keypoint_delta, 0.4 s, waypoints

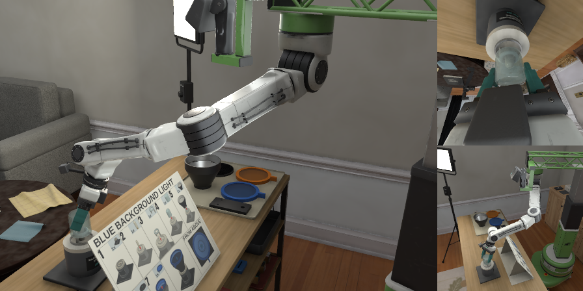R -393 633 1037, -42 91 -7, 16 -1 -99, 58. Base. Camera 1608, 0 36 93, 100 -1 0

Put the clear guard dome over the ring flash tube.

R500511500502500490499500509 B500501500
